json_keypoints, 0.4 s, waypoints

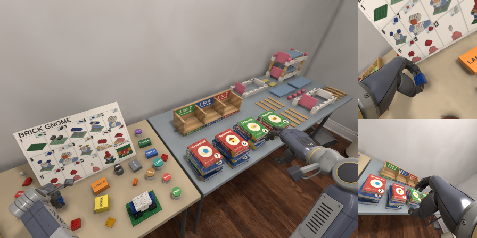R 435 -382 313, 44 -1 -90, 90 -1 44, 59, tips 15 10 124, 24 83 125, 7 84 125, -10 40 66, -21 39 60. L 509 427 41, 0 0 -100, -85 -52 0, 27, tips 15 -25 124, 23 -67 125, 6 -67 125, -10 -41 57, -21 -41 52. Base. Camera 117 -13 760, 75 -12 -65, -15 -99 0
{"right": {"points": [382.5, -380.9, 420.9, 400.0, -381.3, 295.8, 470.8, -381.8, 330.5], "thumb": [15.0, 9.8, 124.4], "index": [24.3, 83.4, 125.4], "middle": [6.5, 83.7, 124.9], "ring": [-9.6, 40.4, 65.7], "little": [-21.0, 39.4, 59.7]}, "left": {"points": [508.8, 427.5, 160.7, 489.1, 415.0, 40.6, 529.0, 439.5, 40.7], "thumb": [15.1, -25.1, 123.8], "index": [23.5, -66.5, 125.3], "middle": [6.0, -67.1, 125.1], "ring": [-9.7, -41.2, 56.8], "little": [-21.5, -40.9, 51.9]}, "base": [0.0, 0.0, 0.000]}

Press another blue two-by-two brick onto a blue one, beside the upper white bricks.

{"right": {"points": [382.6, -381.5, 420.6, 400.2, -381.8, 295.6, 470.7, -382.2, 330.2], "thumb": [15.1, 9.1, 124.4], "index": [24.3, 83.2, 125.3], "middle": [6.5, 84.5, 124.9], "ring": [-9.6, 41.1, 65.6], "little": [-20.8, 39.4, 59.7]}, "left": {"points": [500.0, 348.1, 193.4, 486.1, 339.4, 73.5, 513.9, 355.1, 73.4], "thumb": [16.2, -40.5, 119.9], "index": [22.8, -58.9, 122.6], "middle": [5.7, -59.5, 122.7], "ring": [-10.1, -43.6, 55.5], "little": [-21.0, -40.7, 52.1]}, "base": [-0.1, 0.1, 0.000]}
